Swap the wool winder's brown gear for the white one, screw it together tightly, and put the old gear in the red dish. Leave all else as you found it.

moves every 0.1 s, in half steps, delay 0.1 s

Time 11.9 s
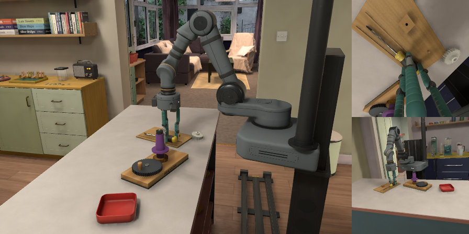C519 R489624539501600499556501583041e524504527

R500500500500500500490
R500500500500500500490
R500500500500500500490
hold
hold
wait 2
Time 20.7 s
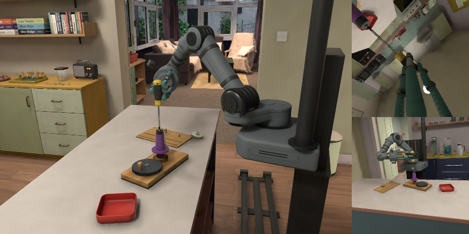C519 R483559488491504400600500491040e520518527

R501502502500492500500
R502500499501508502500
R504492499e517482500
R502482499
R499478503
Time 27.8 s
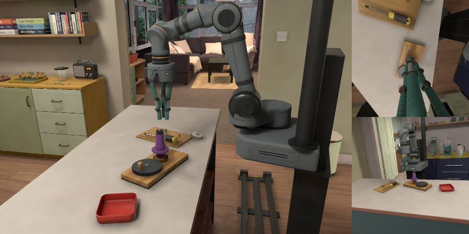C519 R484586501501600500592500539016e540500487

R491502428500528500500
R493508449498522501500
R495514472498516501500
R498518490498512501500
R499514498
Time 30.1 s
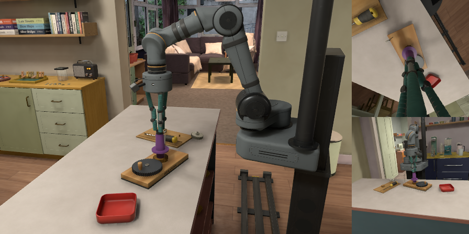C519 R481592486500600499595500469016e538502479

R500500500500596500500
R499500498500594500500
R500500500500594500500
R500500500499596498500
R500500500499596498500
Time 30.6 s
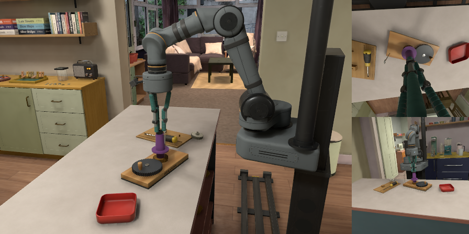C519 R481592486500600499536500407016e539502478

R500500500500588500484
R500500500500556500500e503506492
R502500499500514500500
R500500500500458500500
R500500500500412500500
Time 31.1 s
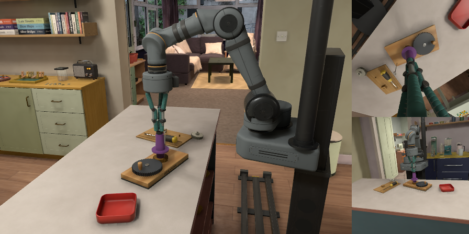C519 R481592486500600499477499403008e539503477

R500500500501392502500
R501500502501390502500
R501500502501390502500
R501500502500390500500
R501500502501390502500
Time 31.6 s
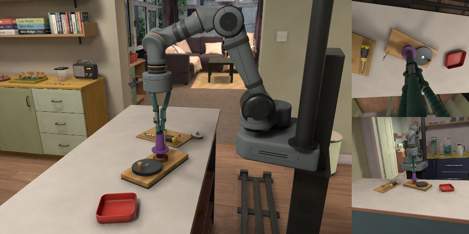C519 R481592486500600499564499423007e538502478

R501500502501390502500
R501500502501390502500
R501500502500390500500
R501500502500390500500e499500503
R501500502501390502500
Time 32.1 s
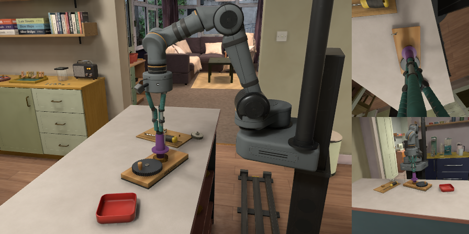C519 R481592486500600499599500516007e538501480

R501500502501390502500
R501500502502390499500
R501500502502390499500
R501500502500390500500
R501500502500390500500
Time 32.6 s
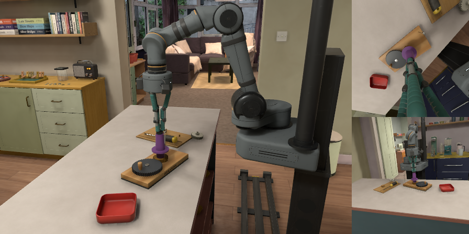C519 R481592486500600499538501593007e538500482

R501500502500390500500
R501500502500390500500
R501500502500390500500e500498506
R501500502501390502500
R501500502501390502500
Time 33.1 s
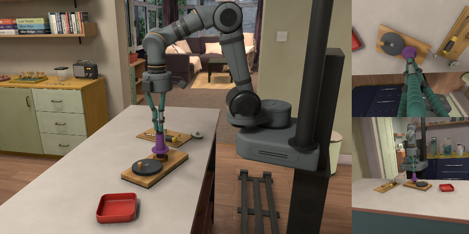C519 R481592486500600499440501580007e538499485

R501500502500390500500
R499500503502390499500
R501500502503390501500
R501500502501390502500
R501500502500390500500e499500513
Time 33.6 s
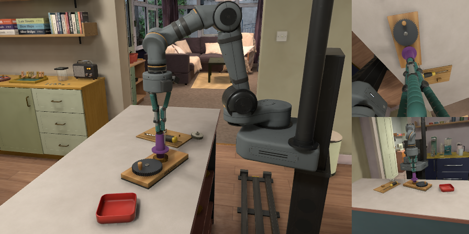C519 R481592486500600499400500490007e538499489

R501498502500398500510
R501498502502436499508
hold
R500498500500496500500
hold
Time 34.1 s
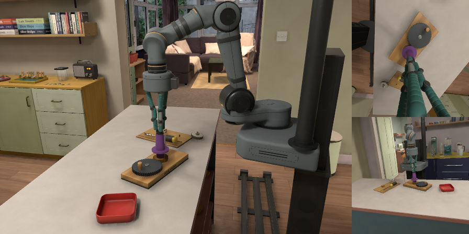C519 R481592486500600499430500428015e538499492

hold
hold
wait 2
R500500500500544500500
R500500500500588500500
R499500498500604500500
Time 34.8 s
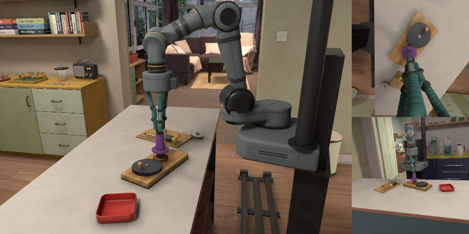C519 R481592486500600499422500437015e538499491

R499500498500606500500
R500500500499606498500
R500500500499606498500e498502479
R500500500500606500500
R500500500500606500500
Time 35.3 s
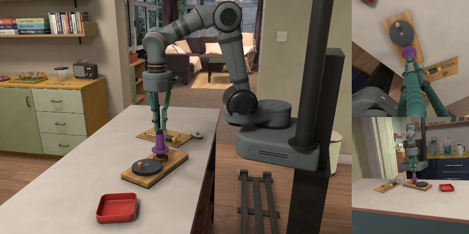C519 R481592486500600499405500530015e538499487

R500500500500604500500
R500500500499604498500
R500500500499606498500
R500500500500606500500
R500500500500606500500
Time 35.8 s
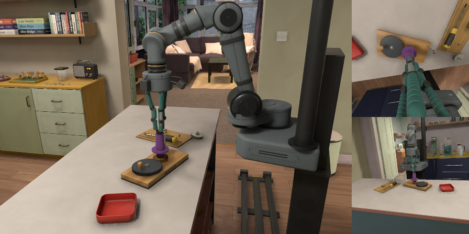C519 R481592486500600499473501596015e538500484

R500500500500604500500
R500500500499604498500
R500500500499606498500
R500500500500606500500
R500500500502606499500
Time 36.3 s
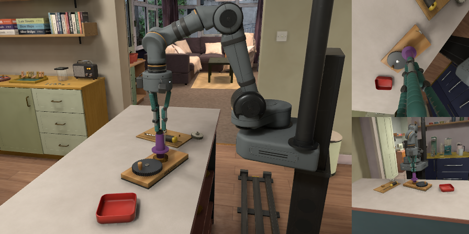C519 R481592486500600499565501576015e538500481

R499500498500606500500
R499500498500606500500
R499500498500604500500e501508487
R500502500499604498500
R499502498499606498500
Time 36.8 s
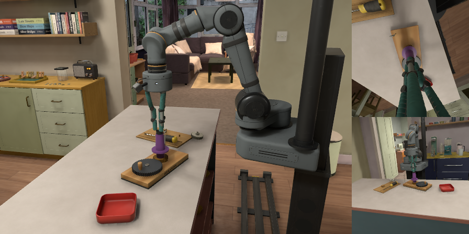C519 R481592486500600499599500487015e539501479

R498502501500606500500
R500502500500606500500
R501500497500606500500
R499500498500604500500
R500500500499598498485
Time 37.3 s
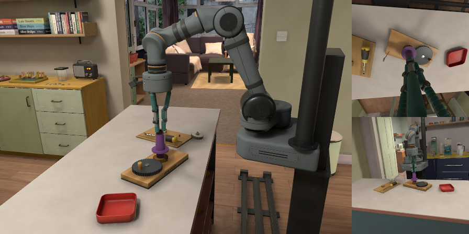C519 R481592486500600499544499410015e539503477

R500500500499562498500
R500500500502514499500
R499500498501458502500
R499500498501412502500
R499500498500392500500
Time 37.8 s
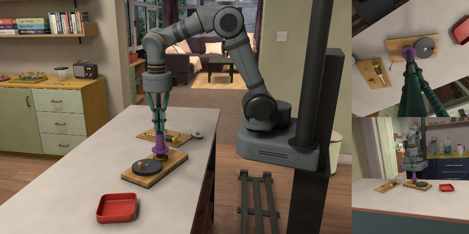C519 R481592486500600499512500401007e539503477

R499500498500388500500
R499500498500390500500
R499500498500390500500e500500500
R499500498498390501500
R499500498499390503500
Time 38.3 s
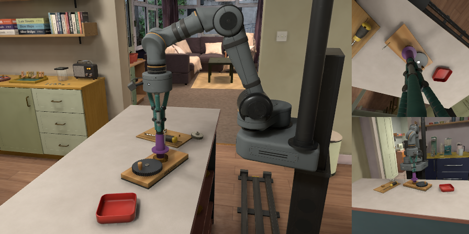C519 R481592486500600500591500458006e538502478

R499500498498390501500
R499500498500390500500
R499500498500390500500
R499500498500390500500
R499500498498390501500
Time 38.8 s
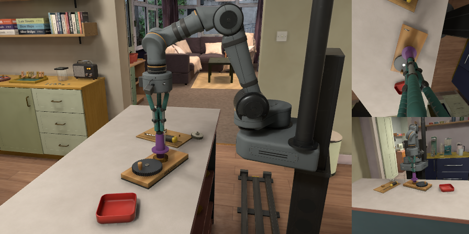C519 R481592486500600500583500556006e538501480

R499500498498390501500
R499500498500390500500e500498504
R499500498500390500500
R499500498500390500500
R499500498500390500500
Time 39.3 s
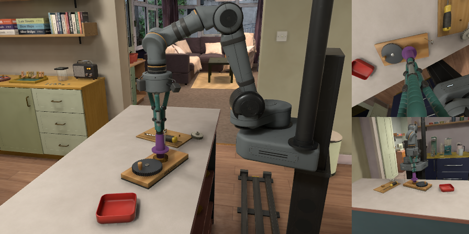C519 R481592486500600500495500600006e538500482

R499500498500390500500
R499500498500390500500
R499500498501392502500e501498508
R500500500499390503500
R500500500500390500500
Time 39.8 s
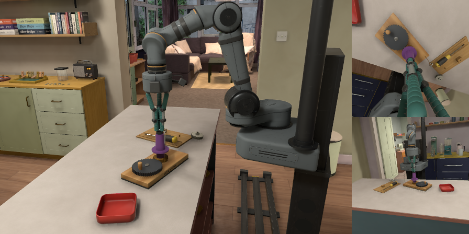C519 R481592486500600500412500548006e538499486

R497500499500390500500
R499500498500390500500
R500500500501390502500e501498513
R500500500501390502500
R500500500501398502510
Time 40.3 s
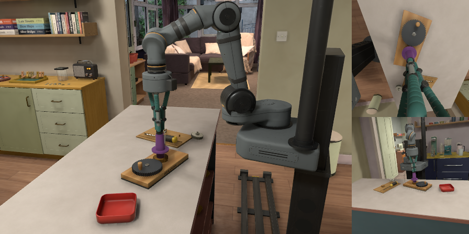C519 R481592486500600499414500449006e538499490

R500500500500436500509
R500498500500476500500
hold
hold
R498500501
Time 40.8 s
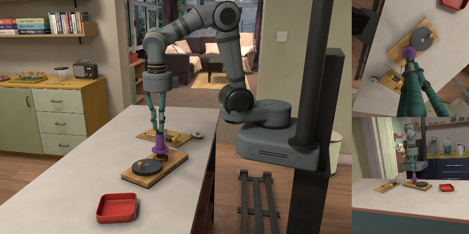C519 R481592486500600500449500414016e538499493

hold
hold
hold
R500500500500546500500
R500500500500592500500
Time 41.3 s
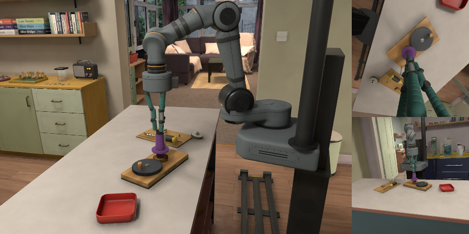C519 R481592486500600500445500416016e537499493

R500500500500608500500e505502479
R500500500499608498500
R502500499499608498500
R500500500500610500500
R500500500500610500500
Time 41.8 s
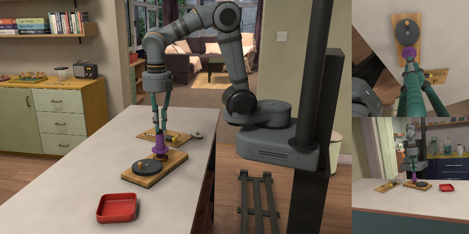C519 R481592486500600499400500501016e538499488

R499500498500610500500
R500500500500608500500
R500500500500610500500
R500500500499608498500e499504481
R500500500499608498500
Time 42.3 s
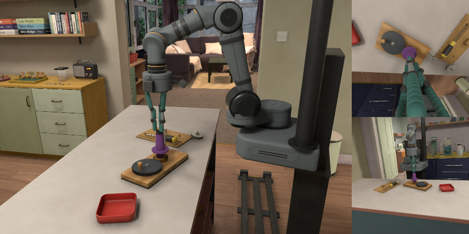C519 R481592486500600499449501586016e538499485

R500500500500610500500
R500500500500610500500
R500500500500608500500
R500500500500608500500
R500498500500608500500
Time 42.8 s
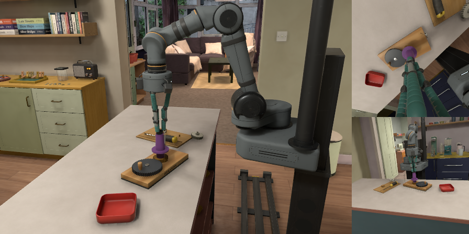C519 R481592486500600499547501589016e538500481

R500498500499610498500
R500500500499610498500
R499500498500608500500
R500502500500610500500
R502502499500610500500
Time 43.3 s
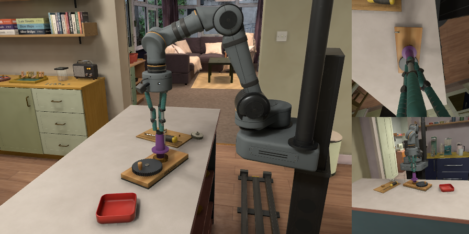C519 R481592486500600499600500507016e538501480

R500502500500610500500
R500500500499608498500
R500500500499608498500
R500502500500610500500
R500500500500610500500
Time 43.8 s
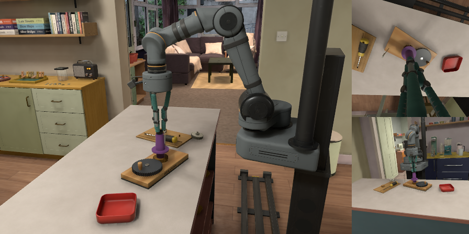C519 R481592486500600499558499418016e538502478

R500500500499602498485
R500500500499564498500
R500500500502516499500
R500500500503458501500e502502495
R500500500501412502500
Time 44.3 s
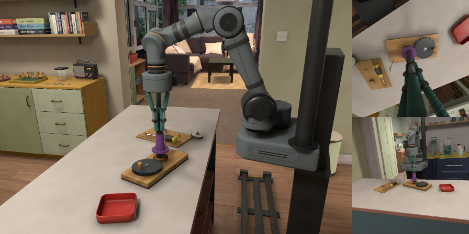C519 R481592486500600500508500400008e538503477

R500500500500394500500
R500500500500390500500
R500500500500390500500
R500500500501390502500
R500500500501390502500
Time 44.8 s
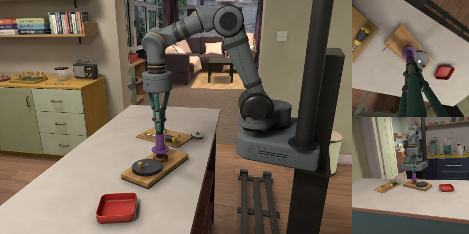C519 R481592486500600499588500452007e538502478

R500500500500390500500
R500500500500390500500e499500503
R500500500500390500500
R500500500501390502500
R500500500498390501500
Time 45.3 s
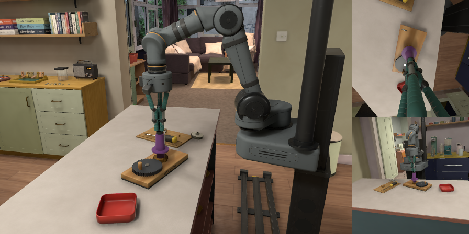C519 R481592486500600500587500550006e538501479

R500500500500390500500
R500500500500390500500
R500500500500390500500
R500500500500390500500
R500500500500390500500e500498506
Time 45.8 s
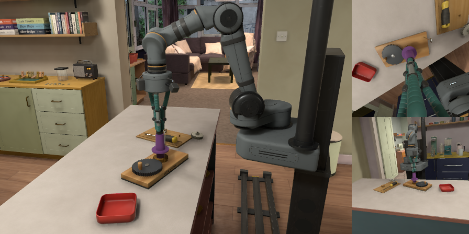C519 R481592486500600500502500600007e538500482

R500500500500390500500
R500500500500390500500
R500500500500390500500
R500500500500390500500
R500500500500390500500
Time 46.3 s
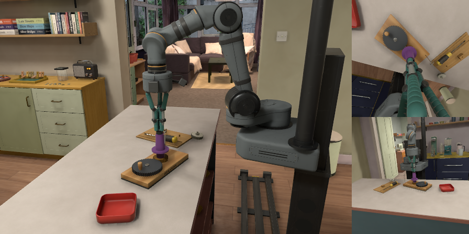C519 R481592486500600500415500553007e538499485

R500500500500390500500e500498511
R500500500500390500500
R500500500501390502500
R500500500501390502500
R500500500500390500500
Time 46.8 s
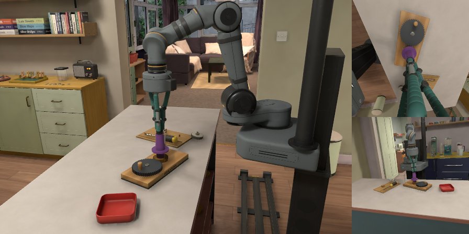C519 R481592486499600500411499455006e538499489

R500500500500398500510e496500512
R500498500500436500508
hold
hold
hold
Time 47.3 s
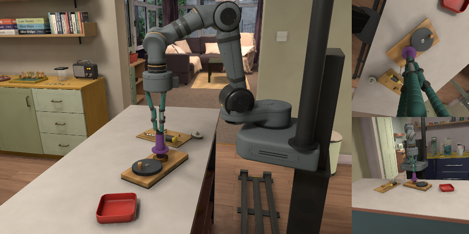C519 R481591486500600499452499413015e538499492

R500500500500500500500
R500500500
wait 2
R500500500500546500500
R500500500500592500500
R500500500500610500500
R500500500499610498500
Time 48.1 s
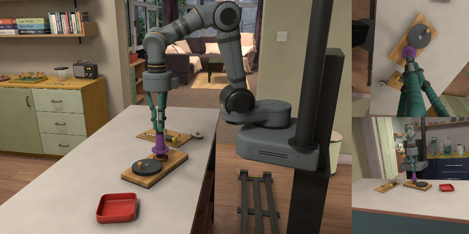C519 R481592486500600499426499433015e538499491

R500500500499610498500
R500500500500610500500e502502478
R500500500500610500500
R501498497500610500500
R500500500499610498500
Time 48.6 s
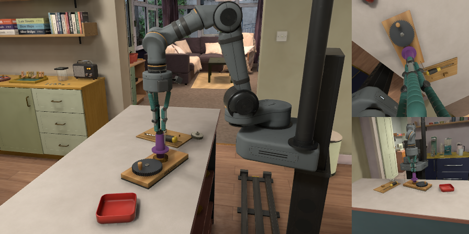C519 R481591486500600499404500529015e538499486

R500500500499610498500
R500500500500610500500
R500500500500610500500
R500500500500610500500
R500500500499610498500
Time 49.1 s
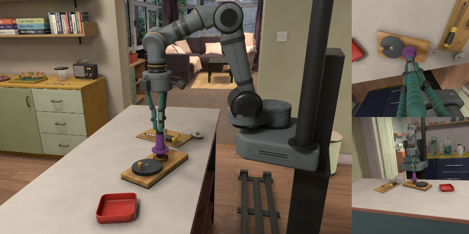C519 R481591486500600499476501597015e538500483

R500500500499610498500
R500500500500610500500
R500500500500610500500
R499500498500610500500e501506485
R500500500499610498500
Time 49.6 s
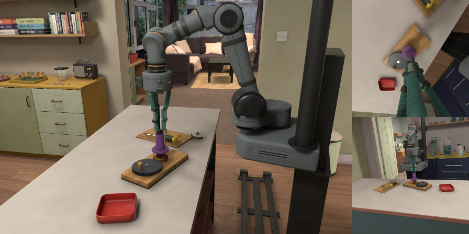C519 R481591486500600499571501571015e539500481

R502500499499610498500
R500500500502610499500
R498500501502610499500
R500500500500610500500
R500502500500610500500
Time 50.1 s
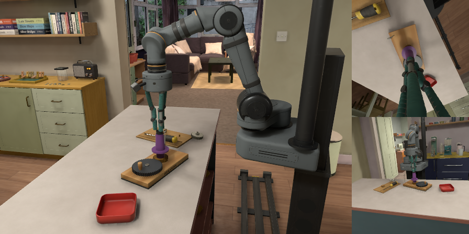C519 R481592486500600499597500476015e538502479

R500502500500612500500
R499502498499612498500
R500500500499610498500
R500500500500602500485
R500500500500564500500
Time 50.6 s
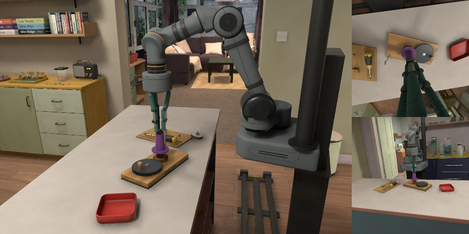C519 R481592486500600499529499404015e538503477

R500500500500516500500
R500500500500458500500
R500500500501412502500
R500500500501394502500e500500500
R500500500500390500500
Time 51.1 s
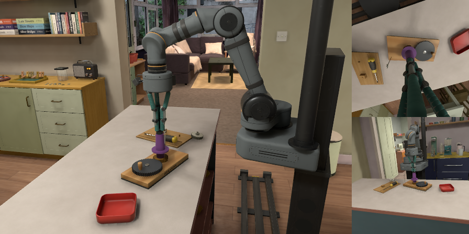C519 R481592486500600499533499406007e539502478

R500500500500390500500
R500500500501390502500
R500500500501390502500
R500500500501390502500
R500500500500390500500
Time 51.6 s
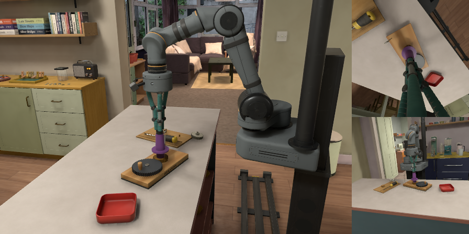C519 R481592486500600499598500479007e539502479

R500500500500390500500
R500500500501390502500
R500500500501390502500e501498502
R500500500500390500500
R500500500500390500500
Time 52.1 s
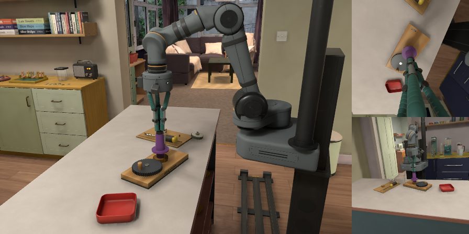C519 R481592486500600499568501573007e539501480

R500500500500390500500
R500500500501390502500
R500500500501390502500
R500500500500388500500
R500500500500390500500
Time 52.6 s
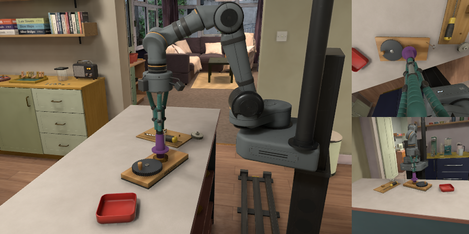C519 R481592486499600500473500596007e539500483

R500500500500390500500e498500507
R500500500500390500500
R500500500501390502500
R500500500501390502500
R500500500500390500500
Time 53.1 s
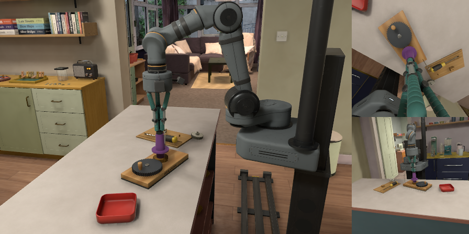C519 R481592486500600499403500526007e538499486

R498500501500390500500
R499500503500390500500
R501500502501392502500e500498511
R500500500501398502510
R500498500500436500508
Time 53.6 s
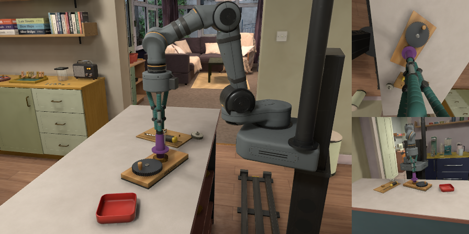C519 R481592486500600499428499431007e538499491

R498498501500476500500
hold
hold
hold
R501500502
